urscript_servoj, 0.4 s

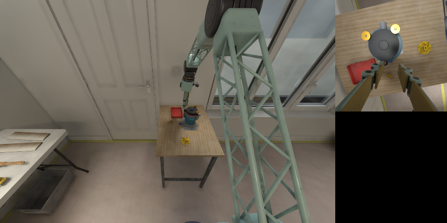R joints -3 44 85 1 50 113, 905 53 255, 1 1 -100, -94 35 0, 44. Torso joints 147. Base. Camera 67 210 830, 79 0 -61, 0 -100 0
servoj([-0.0563, 0.7610, 1.4920, 0.0128, 0.8801, 1.9807])
rq_move(191)
set_torso([0.147])
set_base([0.000, 0.000, 0.0000])

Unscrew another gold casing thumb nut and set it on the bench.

servoj([0.0503, 0.7240, 1.5829, -0.0014, 0.8341, 2.5070])
set_base([0.000, 0.000, 0.0002])
